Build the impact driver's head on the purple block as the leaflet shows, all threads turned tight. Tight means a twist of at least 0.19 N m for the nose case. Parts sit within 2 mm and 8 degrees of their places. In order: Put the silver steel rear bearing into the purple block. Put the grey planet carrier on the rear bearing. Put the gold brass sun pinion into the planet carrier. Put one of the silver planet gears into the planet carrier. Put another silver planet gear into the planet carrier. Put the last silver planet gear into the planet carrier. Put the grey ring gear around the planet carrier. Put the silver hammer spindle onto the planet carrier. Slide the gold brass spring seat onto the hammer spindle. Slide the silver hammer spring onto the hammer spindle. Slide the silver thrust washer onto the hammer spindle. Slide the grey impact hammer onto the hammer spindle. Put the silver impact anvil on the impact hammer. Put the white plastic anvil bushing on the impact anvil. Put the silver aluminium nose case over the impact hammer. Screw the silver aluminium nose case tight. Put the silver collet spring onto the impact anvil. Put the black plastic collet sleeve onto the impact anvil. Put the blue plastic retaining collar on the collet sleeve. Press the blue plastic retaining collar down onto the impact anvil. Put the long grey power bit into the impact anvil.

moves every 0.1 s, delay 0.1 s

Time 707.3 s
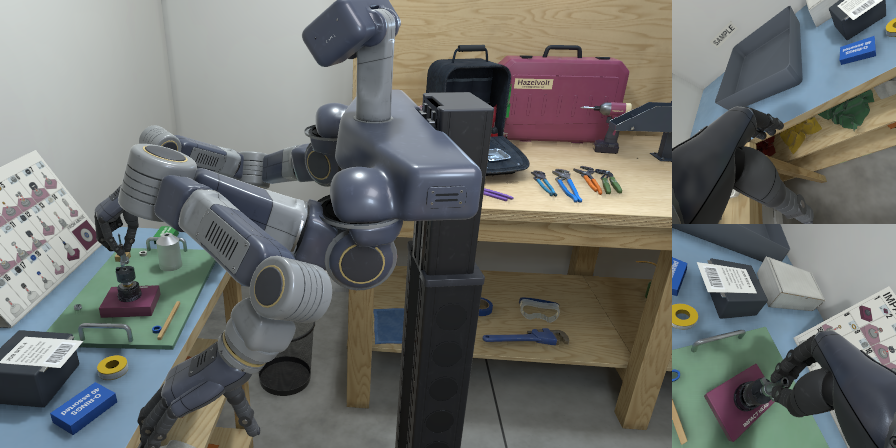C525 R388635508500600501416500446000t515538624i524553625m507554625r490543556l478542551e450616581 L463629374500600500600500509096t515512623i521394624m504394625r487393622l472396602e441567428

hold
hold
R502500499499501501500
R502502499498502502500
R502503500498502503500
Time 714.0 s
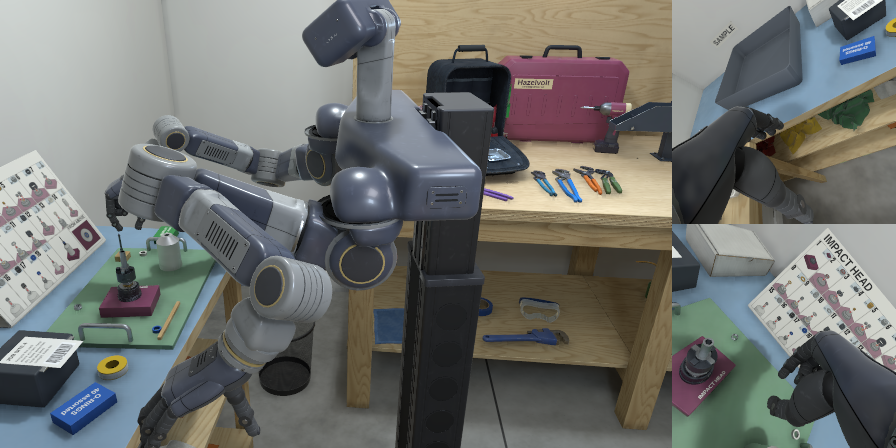C525 R382634535497600499403497477012t515526625i515563626m506543574r490540566l479539559e460617590 L463629374500600500600500509096t515512623i521394624m504394625r487393622l472396602e441567428

R494510534500514499500t500506498i501491497m500500499r500500499l500500499e509504504
R494512533500514499500t500501500i500499500m499500500r500500501l500500501e508505503
R494514532501513500500t501506499i501495499m500500499r500500499l500500499e507505502
R494516531501513500500t501510497i501492497m500500497r500500497l500500498e507506502
R494518530500513499500t500501501i500502501m500500501r500500501l501500500e507507501
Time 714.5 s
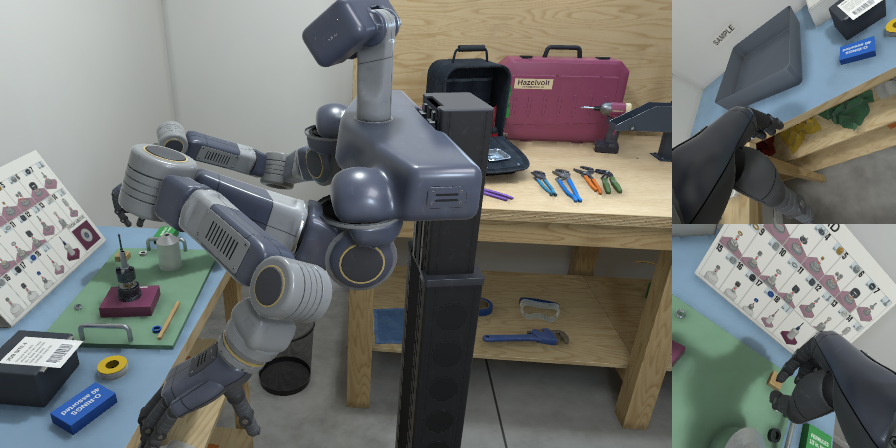C525 R378641554499600500400499504003t515533623i516557624m506544574r490540566l479539559e466620592 L463629375500600500600500509096t515512623i521394624m504394625r487393622l472396602e441567428

R495519528500512499500t500500501i500501500m500500501r500500501l500500501e506507500
R496521524500510500500t500504499i500497499m500500499r500501499l500500499
R497521519500508500500t500498501i499504501m500500501r500500501l500500501
R498519513501506500500m500500501r500500501
R499518508501504500500
